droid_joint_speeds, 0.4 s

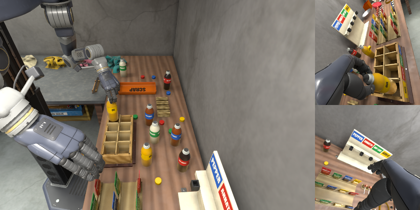R joints 82 70 -50 105 70 -96 8, 431 -412 449, 0 0 -100, 100 0 0, 96, tips 15 -12 123, 21 106 124, 4 106 125, -13 107 122, -28 104 102. L joints -65 -20 39 130 20 -73 -15, 325 66 227, 10 0 -100, -67 74 -6, 21, tips 15 -28 124, 23 -64 125, 6 -63 125, -10 -43 56, -22 -41 51. Torso joints 744. Base. Camera 636 -624 834, -8 75 -66, 99 14 4

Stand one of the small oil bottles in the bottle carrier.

[0.00, 0.00, 0.00, 0.00, 0.00, 0.00, 0.00, 0.00, 0.000, 0.000, 0.000, 0.000, 0.000, 0.000, 0.000, 0.000, 0.000, 0.000, 0.000, 0.000, 0.000, 0.000, 0.000, 0.05, -0.23, -0.24, -0.29, -0.06, 0.53, 0.06, 0.94, 0.000, 0.000, 0.000, 0.000, 0.000, 0.000, 0.000, 0.000, 0.000, 0.000, 0.000, 0.000, 0.000, 0.000, 0.000, 0.000, 0.000, 0.000, 0.000]
